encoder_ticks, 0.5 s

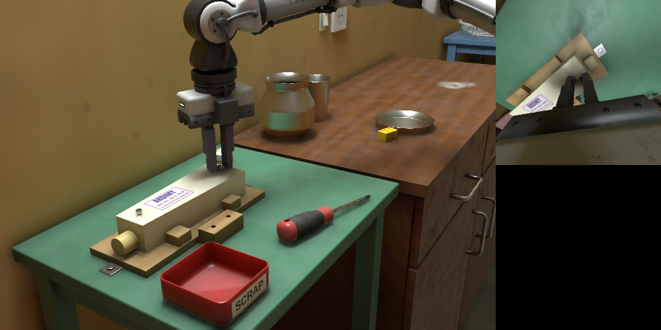R joints 32 107 -97 97 -74 82 -93, 746 148 851, 0 -1 -100, -42 -91 1, 17. Torso joints 535. Base. Camera 243 770 1179, 54 -75 -39, -82 -57 -3
2410,3268,945,3147,1211,2979,994,17,535,0,0,2048

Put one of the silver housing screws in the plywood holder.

2410,3267,945,3147,1211,2979,994,8,535,0,0,2048
